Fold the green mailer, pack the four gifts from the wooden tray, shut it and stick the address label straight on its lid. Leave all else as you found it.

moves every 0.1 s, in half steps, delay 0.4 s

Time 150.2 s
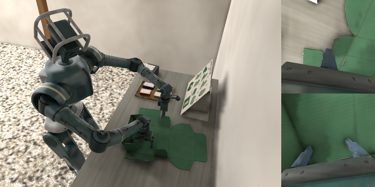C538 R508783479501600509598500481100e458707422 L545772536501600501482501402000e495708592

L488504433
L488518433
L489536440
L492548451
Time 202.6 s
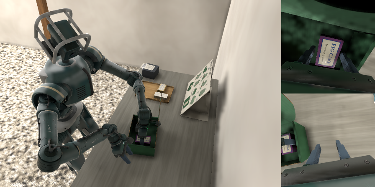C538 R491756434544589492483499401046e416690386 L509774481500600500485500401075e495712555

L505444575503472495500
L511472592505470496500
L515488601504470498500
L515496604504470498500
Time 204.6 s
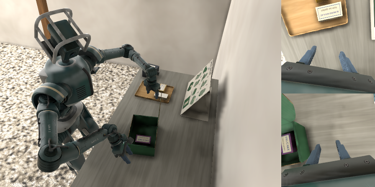C538 R491756434544589492483500401046e416690386 L528756571510598517574504433069e481698623

L540516593504472493500
L540514593503476495500
L540516593502486497500
L539514588
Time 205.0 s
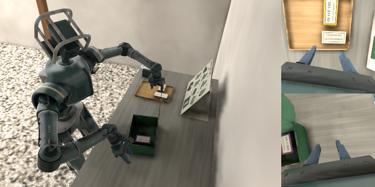C538 R491756434544589492483500401046e416690386 L537760592510597521587502451069e475698628

L522508553
L507502516
hold
hold
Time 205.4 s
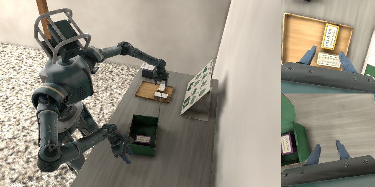C538 R491756434544589492483500401046e416690386 L546764612509597524594500465069e474697630

L506542510
L511580520
L509576519
L505550512
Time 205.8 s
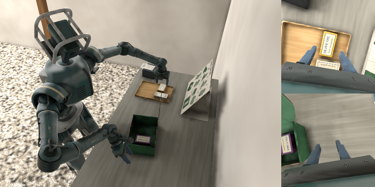C538 R491756434544589492483500401046e416690386 L548764617509597524594500465069e474697630

L501524505
L501508503
hold
hold
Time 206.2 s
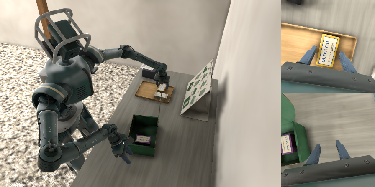C538 R491756435544589492483499401046e416690386 L550778620509597524594500465069e475702627

L498500499500500500460
L500500500500500500460
L500500500500500500460
L500500500500500500460
L500500500500500500490
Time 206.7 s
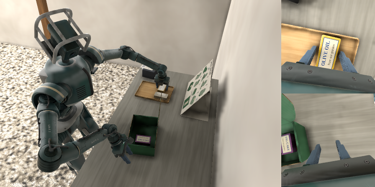C538 R491756434544589492483499401046e416690386 L550780621509597524594500465069e476703626

L500500500500500500490
L500498500500500500490
hold
hold
